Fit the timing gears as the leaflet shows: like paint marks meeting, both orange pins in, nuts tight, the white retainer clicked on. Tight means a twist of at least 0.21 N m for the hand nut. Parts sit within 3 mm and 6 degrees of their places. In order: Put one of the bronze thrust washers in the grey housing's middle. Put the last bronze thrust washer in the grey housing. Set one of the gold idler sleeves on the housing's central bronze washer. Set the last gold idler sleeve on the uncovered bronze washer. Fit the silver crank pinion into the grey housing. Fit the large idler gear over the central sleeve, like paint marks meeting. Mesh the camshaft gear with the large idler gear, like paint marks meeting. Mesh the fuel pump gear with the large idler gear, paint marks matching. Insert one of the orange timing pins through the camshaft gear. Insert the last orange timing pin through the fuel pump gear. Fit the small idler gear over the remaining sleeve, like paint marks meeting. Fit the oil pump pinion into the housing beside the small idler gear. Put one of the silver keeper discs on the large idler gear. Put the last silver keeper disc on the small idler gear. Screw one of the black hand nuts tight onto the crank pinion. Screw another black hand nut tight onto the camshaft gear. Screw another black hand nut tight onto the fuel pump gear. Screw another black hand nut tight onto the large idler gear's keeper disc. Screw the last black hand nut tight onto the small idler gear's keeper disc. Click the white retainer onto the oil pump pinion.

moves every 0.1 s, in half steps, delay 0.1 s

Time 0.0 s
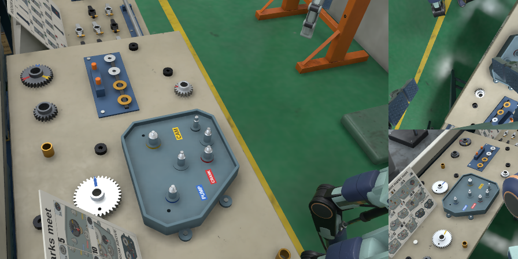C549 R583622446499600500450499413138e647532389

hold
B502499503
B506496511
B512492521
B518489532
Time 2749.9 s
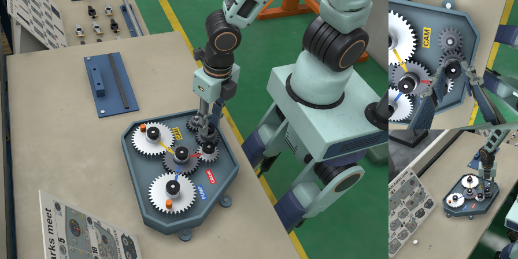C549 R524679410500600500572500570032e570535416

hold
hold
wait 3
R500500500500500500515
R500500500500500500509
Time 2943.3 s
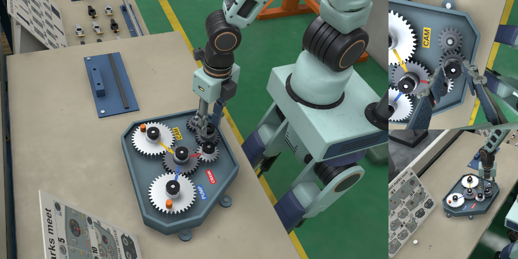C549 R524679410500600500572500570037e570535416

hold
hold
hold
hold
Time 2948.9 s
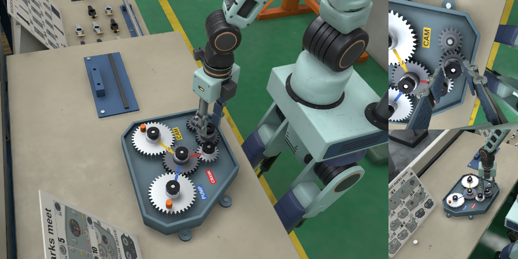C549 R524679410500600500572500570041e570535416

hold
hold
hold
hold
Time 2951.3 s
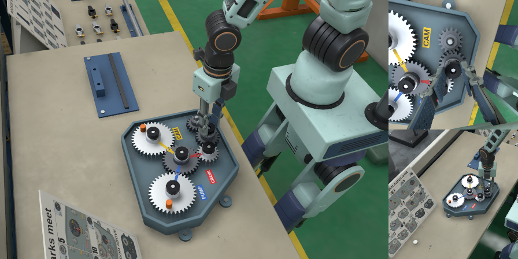C549 R524679410500600500572500570031e570535416

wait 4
R500500500500500500514
R500500500500500500509
hold
hold
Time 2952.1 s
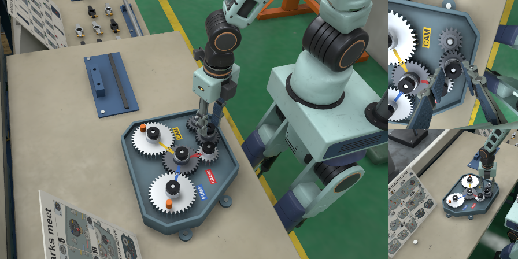C549 R524679410500600500572500570041e570535416

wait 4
R500500500500500500478
hold
hold
hold
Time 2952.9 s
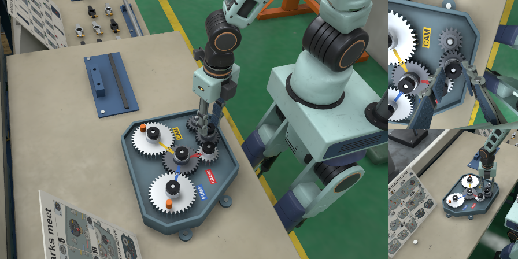C549 R524679410500600500572500570033e570535416

hold
hold
hold
hold
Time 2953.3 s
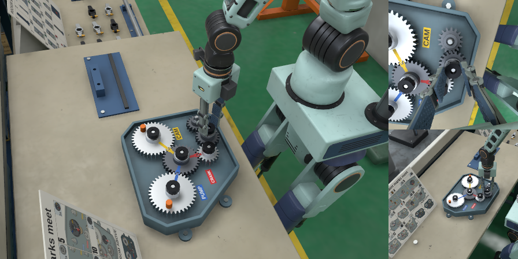C549 R524679410500600500572500570031e570535416

hold
hold
hold
R500500500500500500514
R500500500500500500509
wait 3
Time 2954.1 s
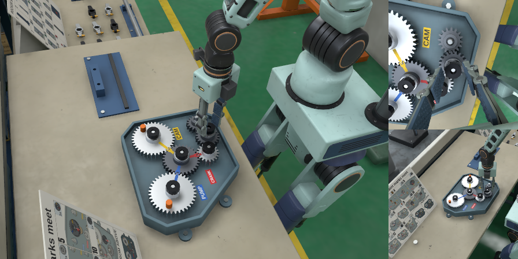C549 R524679410500600500572500570041e570535416

hold
hold
hold
R500500500500500500478
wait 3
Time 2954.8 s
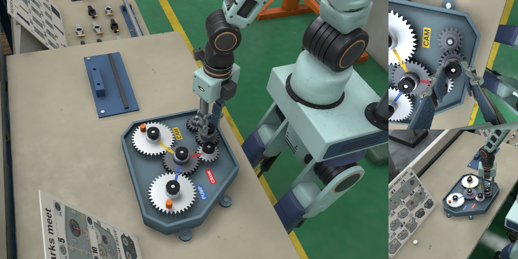C549 R524679410500600500572500570032e570535416

hold
hold
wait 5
R500500500500500500514
R500500500500500500509
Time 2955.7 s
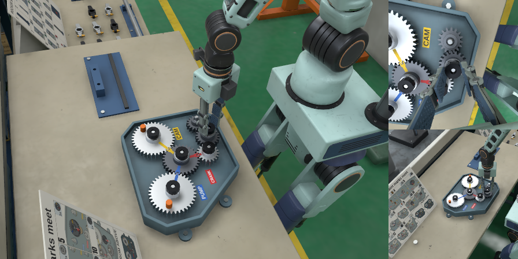C549 R524679410500600500572500570031e570535416

hold
hold
hold
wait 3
R500500500500500500478
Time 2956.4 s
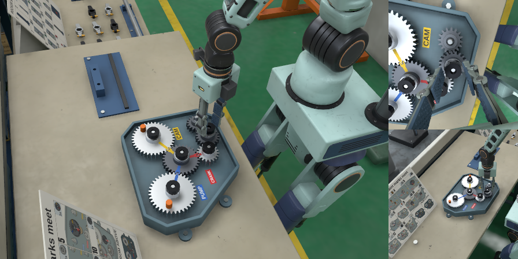C549 R524679410500600500572500570041e570535416

hold
hold
hold
hold
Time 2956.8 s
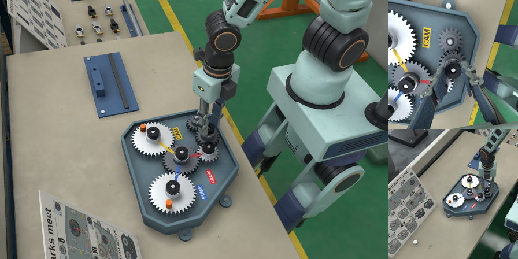C549 R524679410500600500572500570032e570535416

hold
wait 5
R500500500500500500515
R500500500500500500509
hold
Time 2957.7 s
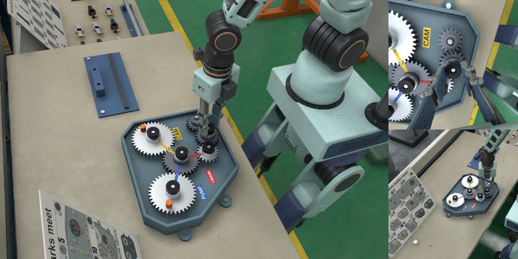C549 R524679410500600500572500570032e570535416

hold
hold
hold
hold
hold
R500500500500500500478
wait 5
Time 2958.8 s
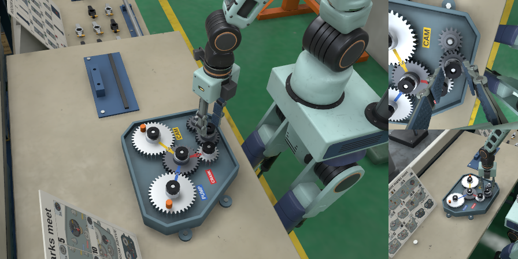C549 R524679410500600500572500570038e570535416

hold
hold
hold
hold
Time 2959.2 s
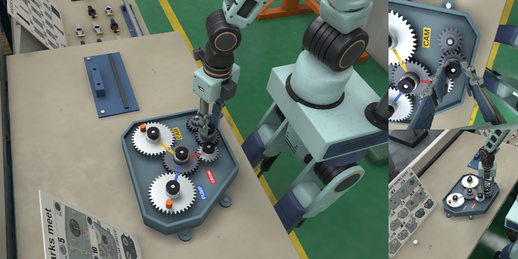C549 R524679410500600500572500570031e570535416

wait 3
R500500500500500500515
R500500500500500500509
hold
hold
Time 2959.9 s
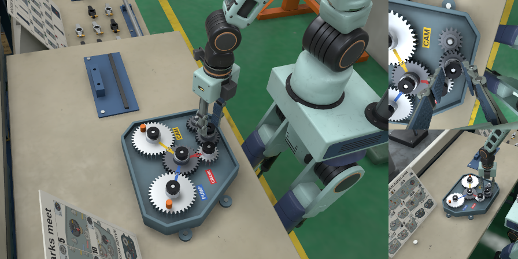C549 R524679410500600500572500570043e570535416

hold
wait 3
R500500500500500500478
hold
hold
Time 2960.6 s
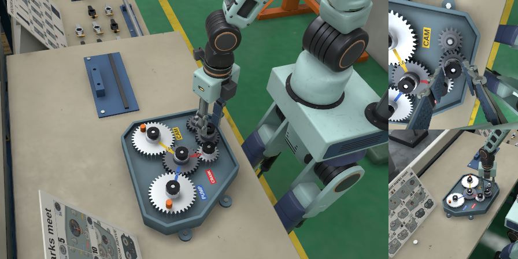C549 R524679410500600500572500570035e570535416

hold
hold
hold
hold
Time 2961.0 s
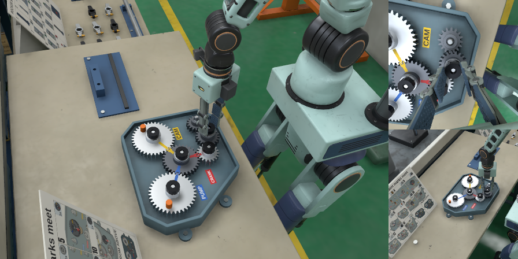C549 R524679410500600500572500570031e570535416

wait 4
R500500500500500500515
R500500500500500500509
hold
hold
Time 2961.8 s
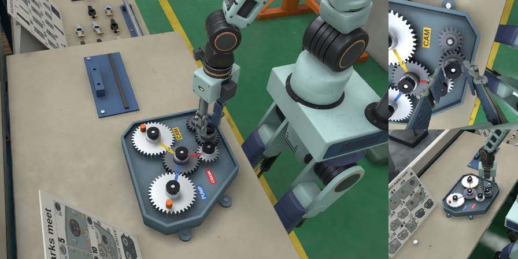C549 R524679410500600500572500570040e570535416

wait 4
R500500500500500500478
hold
hold
hold
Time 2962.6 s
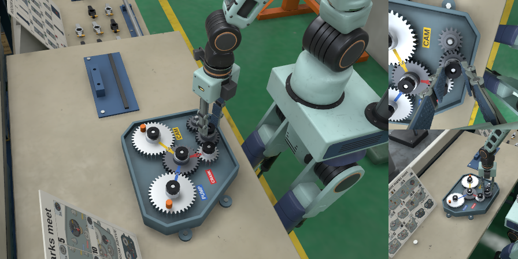C549 R524679410500600500572500570032e570535416

hold
hold
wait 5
R500500500500500500514
R500500500500500500509
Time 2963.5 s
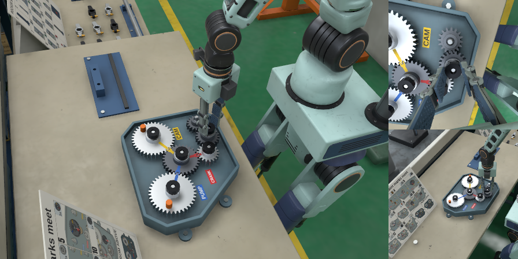C549 R524679410500600500572500570031e570535416

hold
hold
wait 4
R500500500500500500478
hold
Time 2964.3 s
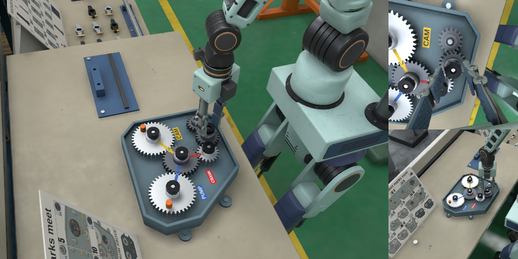C549 R524679410500600500572500570041e570535416

hold
hold
hold
hold
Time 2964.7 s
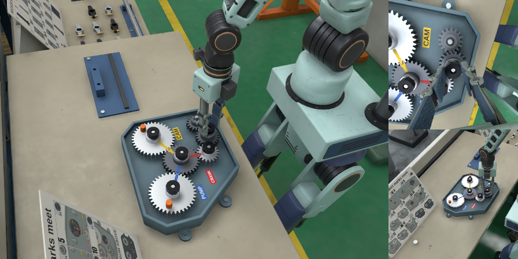C549 R524679410500600500572500570032e570535416

hold
hold
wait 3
R500500500500500500514
R500500500500500500509
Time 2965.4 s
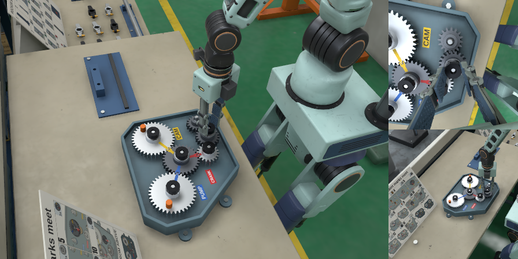C549 R524679410500600500572500570032e570535416

hold
hold
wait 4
R500500500500500500478
hold
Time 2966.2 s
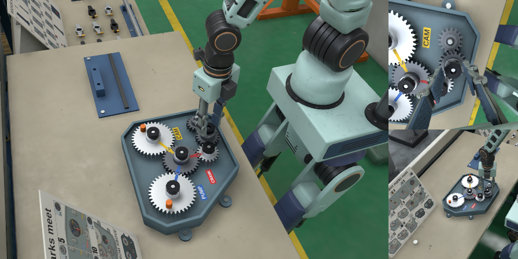C549 R524679410500600500572500570040e570535416

hold
hold
hold
hold
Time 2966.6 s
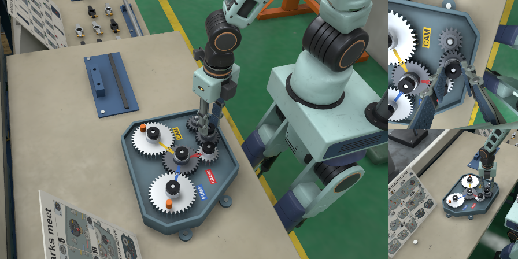C549 R524679410500600500572500570032e570535416

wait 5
R500500500500500500514
R500500500500500500509
hold
hold
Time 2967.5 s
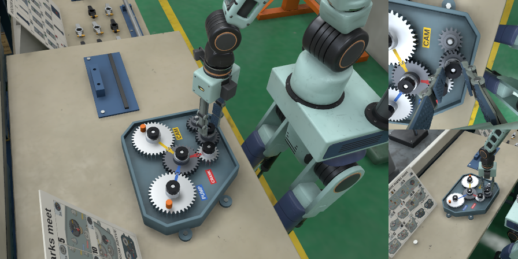C549 R524679410500600500572500570039e570535416

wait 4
R500500500500500500478
hold
hold
hold
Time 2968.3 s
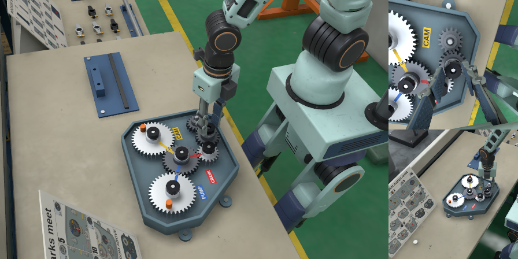C549 R524679410500600500572500570033e570535416

hold
hold
hold
hold
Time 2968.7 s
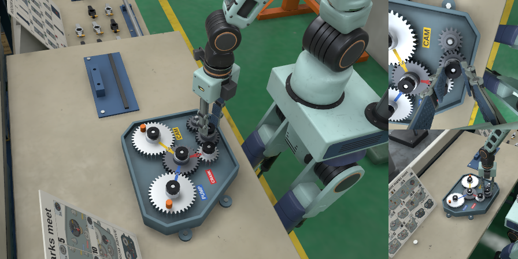C549 R524679410500600500572500570031e570535416

hold
hold
hold
R500500500500500500515
R500500500500500500509
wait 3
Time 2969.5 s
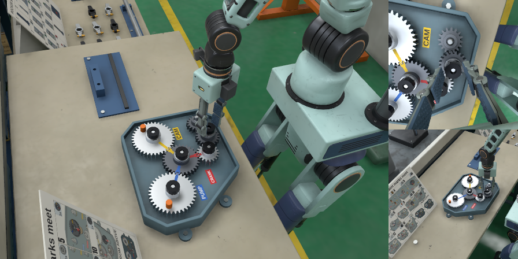C549 R524679410500600500572500570041e570535416

hold
hold
hold
R500500500500500500478
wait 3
